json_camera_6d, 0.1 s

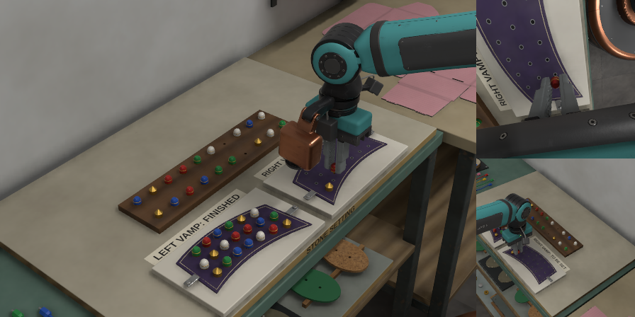R 177 9 1303, 3 81 58, 77 36 -53, 13. Camera 1648, -3 -81 -59
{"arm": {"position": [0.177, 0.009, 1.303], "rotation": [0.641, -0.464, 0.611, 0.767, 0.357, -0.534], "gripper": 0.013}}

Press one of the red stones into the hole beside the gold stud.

{"arm": {"position": [0.176, 0.023, 1.313], "rotation": [0.641, -0.463, 0.612, 0.767, 0.358, -0.533], "gripper": 0.000}}
